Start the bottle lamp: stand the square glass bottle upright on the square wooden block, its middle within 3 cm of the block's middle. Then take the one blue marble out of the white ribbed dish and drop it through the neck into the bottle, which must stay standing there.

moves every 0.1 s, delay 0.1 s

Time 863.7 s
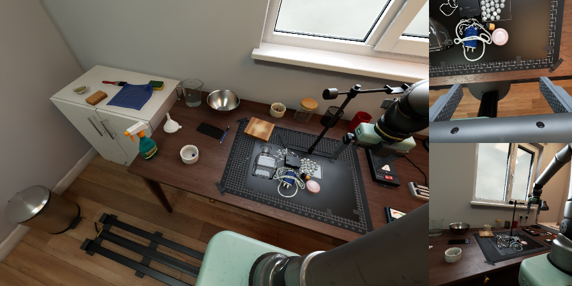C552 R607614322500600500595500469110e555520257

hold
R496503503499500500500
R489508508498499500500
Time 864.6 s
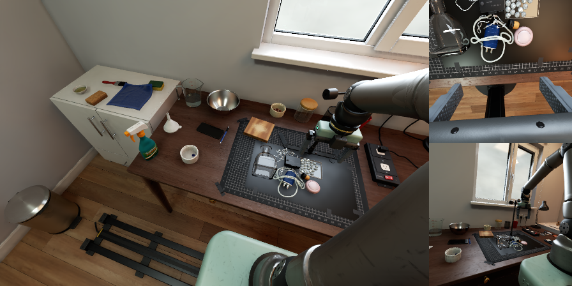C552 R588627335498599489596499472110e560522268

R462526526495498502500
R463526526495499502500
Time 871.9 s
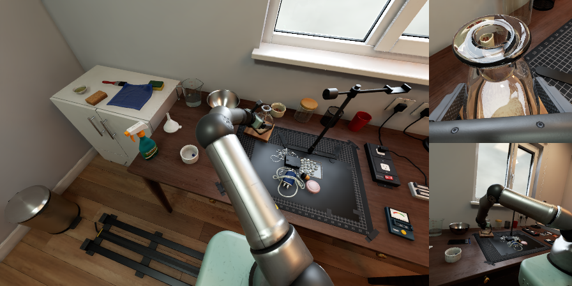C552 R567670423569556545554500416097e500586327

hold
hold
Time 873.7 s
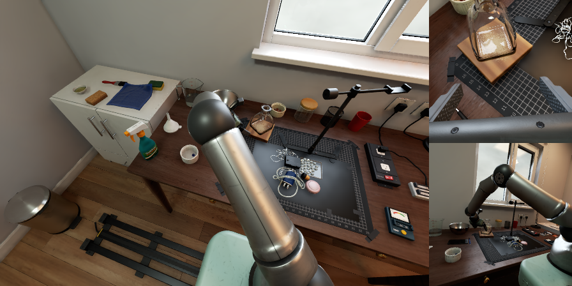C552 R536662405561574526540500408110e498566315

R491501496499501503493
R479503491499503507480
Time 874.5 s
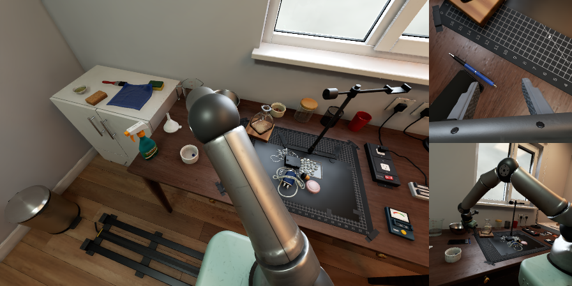C552 R507665393539591514527503404060e500560312

R446505478496507517500e506493499
R446505478496507516487
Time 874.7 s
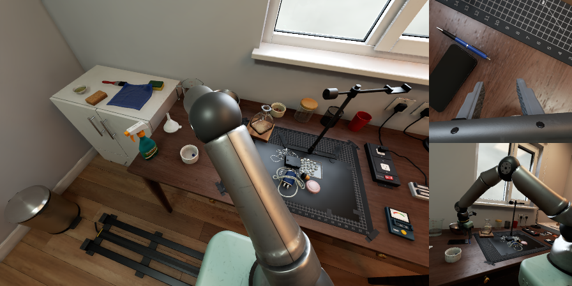C552 R496666388527596509521503402045e500559311

R448504479496507516500
R452503480496506515494
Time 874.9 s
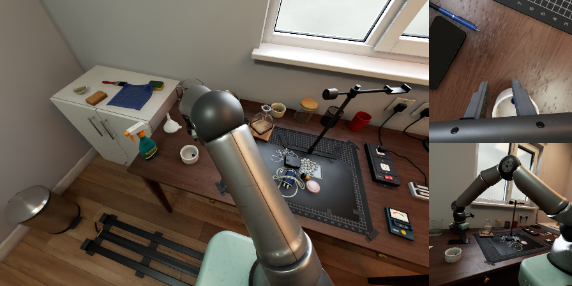C552 R484668383516599505516502401032e501558311

R463503485497505512500
R475502490498503508500
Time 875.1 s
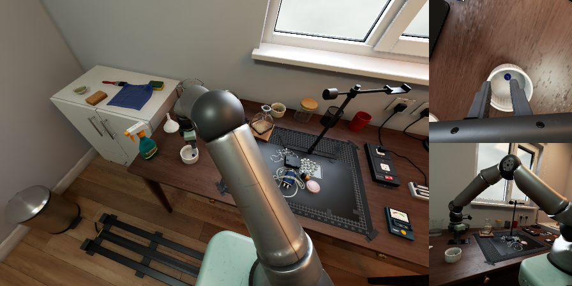C552 R474668379506600502511501401026e501557311

R488501495499502504500
R496500498
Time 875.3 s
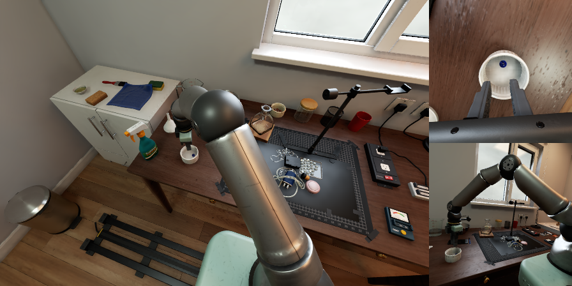C552 R469669377501600500509500400026e502557311

hold
hold
R504508499
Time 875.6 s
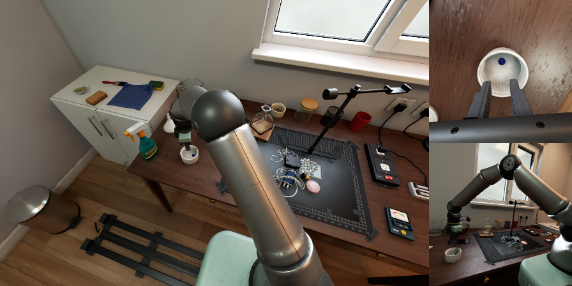C552 R469669377500600500508500400026e501557311

R508517498
R508523498
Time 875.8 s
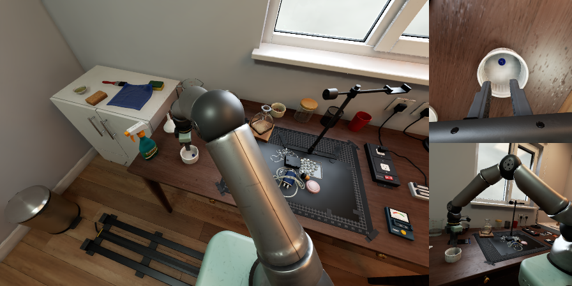C552 R469670376500600500508500400026e502558311

R506526498
R504525499
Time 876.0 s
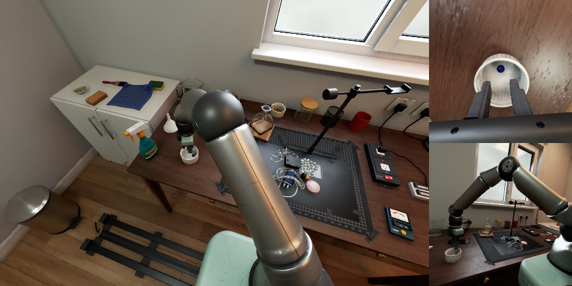C552 R471675376500600500508500400026e501559312

R502521500
R500518500
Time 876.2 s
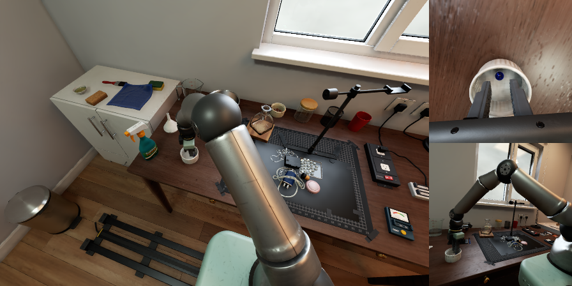C552 R472681376500600500508500400026e501562314

R500516501
R500509500
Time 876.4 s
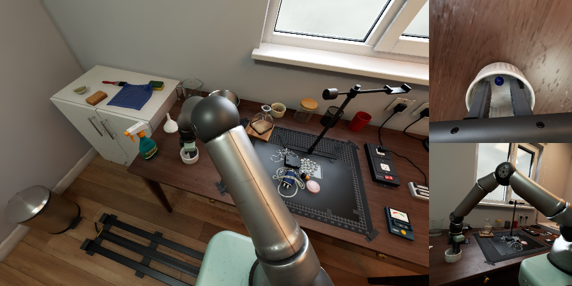C552 R472685376500600500509500400026e500565315

R500502500
hold
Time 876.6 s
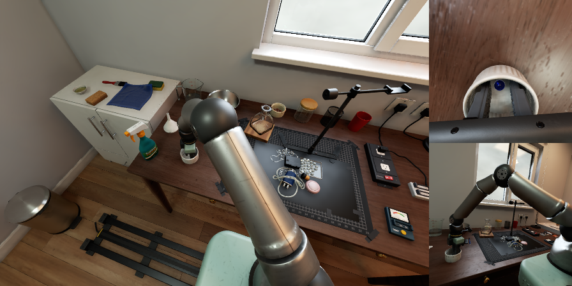C552 R472687376501600500509500400026e500566316

R500500500500500500474
hold
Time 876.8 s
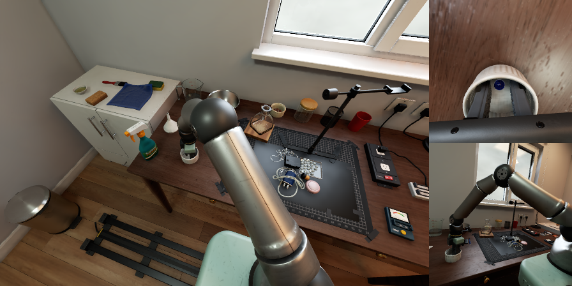C552 R472687376500600500509500400026e500566316

hold
hold
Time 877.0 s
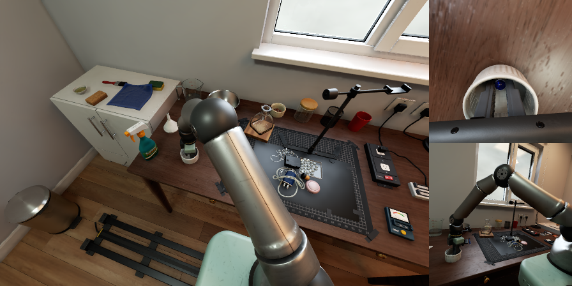C552 R472687376500600500509500400014e500566316

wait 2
R500490500
R501478501
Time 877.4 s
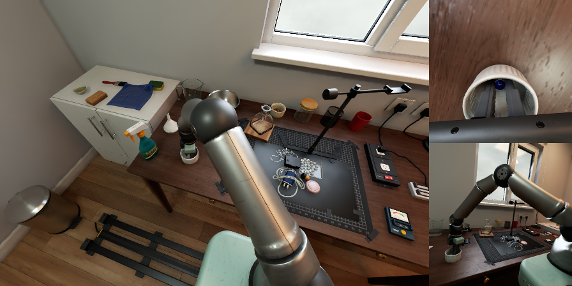C552 R472687376500600500509500400014e500566316

R503464501
R507457503
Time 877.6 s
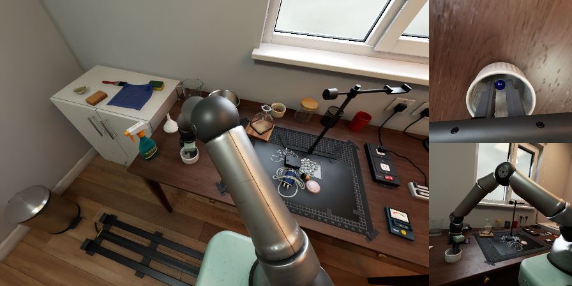C552 R472682376500600500508500400014e501563315

R520461510
R535471517
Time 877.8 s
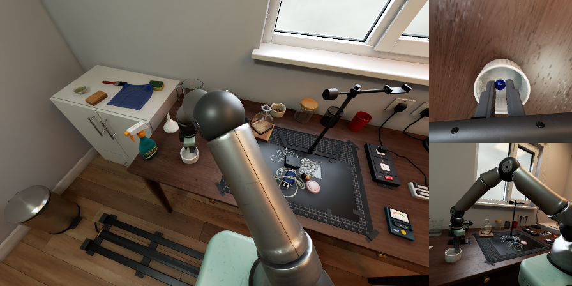C552 R474673376500600501509501400014e503558312

R543478521
R545480522
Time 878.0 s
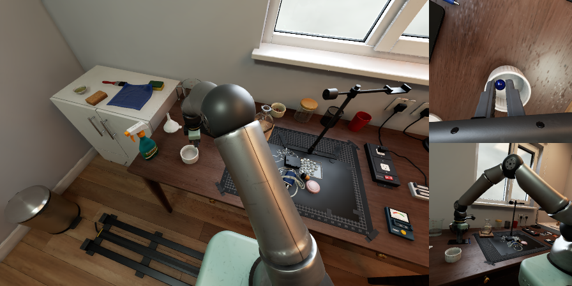C552 R481666380500600500508500400014e508554312

R546481523
R546481523
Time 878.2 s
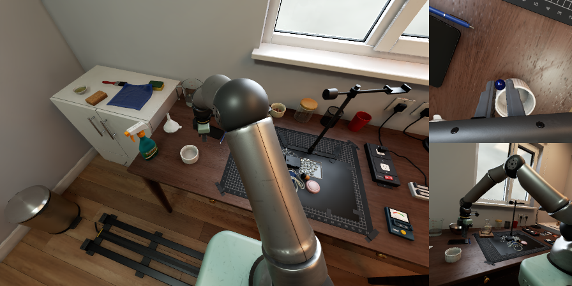C552 R491662385500600500509500400014e513553313

R545481523
R545481523
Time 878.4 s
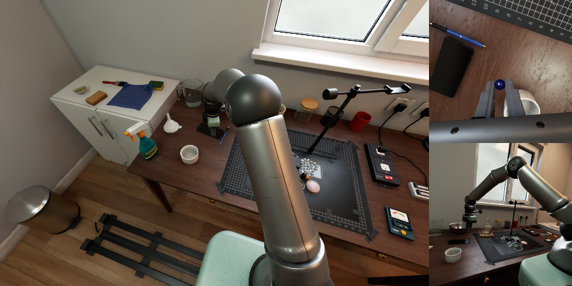C552 R501657390500600500509500400014e518552314

R546481522
R546482522
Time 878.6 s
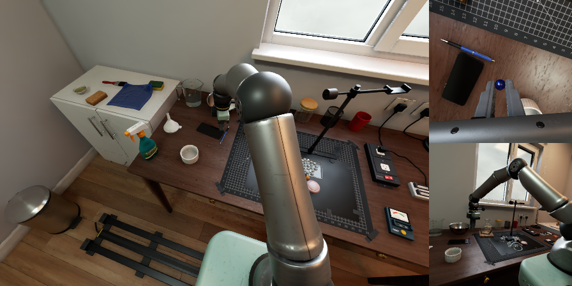C552 R511653395500600500509500400014e523552316

R545483523
R545483523
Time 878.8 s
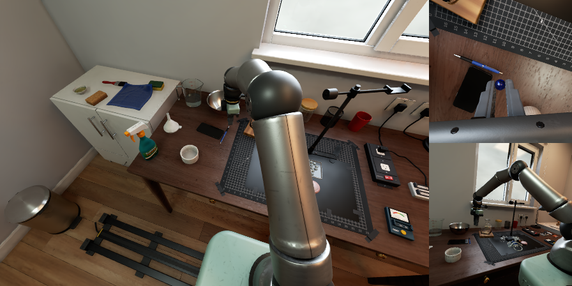C552 R521649400500600500509500400014e528552318

R546485523
R547488523
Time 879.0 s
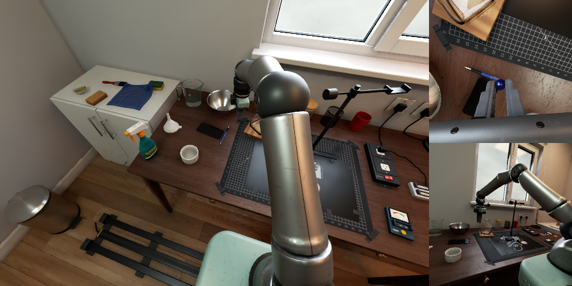C552 R531645405500600500509500400014e533554320

R548491524
R547493523
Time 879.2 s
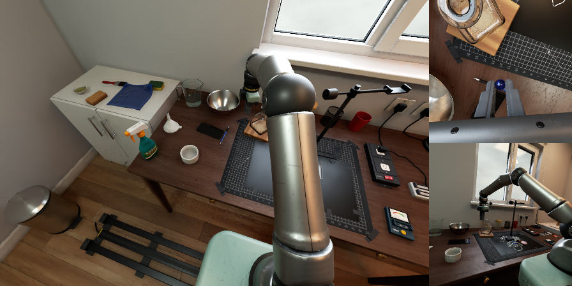C552 R542642410500600500509500400014e538558323

R546497523
R541501521
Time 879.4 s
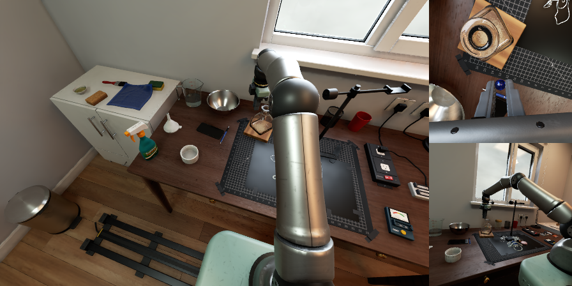C552 R552641415500600500509500400014e544563327

R527510513
R512515506
